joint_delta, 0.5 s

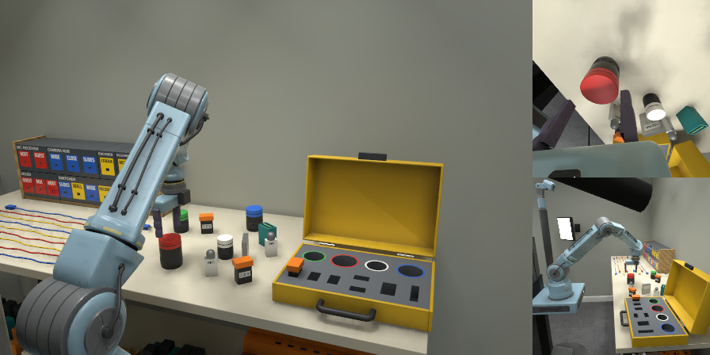R joints 5 44 38 91 -49 66 115, 587 183 110, 0 0 -100, 100 0 0, 70. Torso joints 490. Base. Camera -336 -465 544, 89 37 -27, 38 -93 -2

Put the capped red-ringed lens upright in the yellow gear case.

R493521483521499450534500 B500500500
